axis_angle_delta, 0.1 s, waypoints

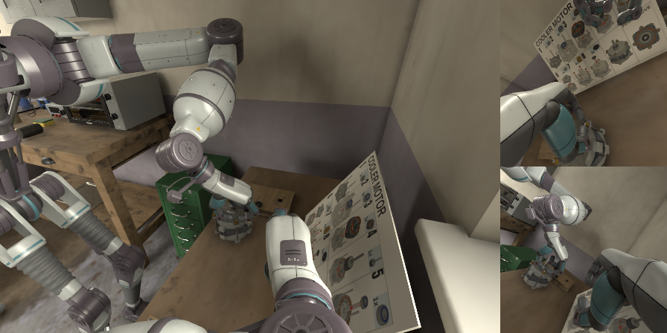R 771 -64 170, -9 56 -82, -14 81 57, 19, tips 24 31 133, 25 86 135, 8 54 93. L 618 85 80, -6 15 -99, -95 -31 1, 3, tips 24 -41 133, 28 -75 136, 9 -54 82. Base. Camera 811 -360 535, -27 82 -51, 96 28 -4

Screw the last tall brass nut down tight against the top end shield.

right position: -0.1 0.0 -0.1; rotation: -0.70 0.36 -0.62 0.6; thumb: 0.0 -0.1 0.0; index: 0.0 0.0 0.0; middle: 0.0 0.1 0.0
left position: -0.2 -0.2 -0.1; rotation: 0.03 0.00 1.00 32.0; gripper: 0.2; thumb: 0.0 -0.2 0.0; index: -0.1 0.1 0.0; middle: 0.0 0.0 0.9
base: 0.1 -0.1 0.0
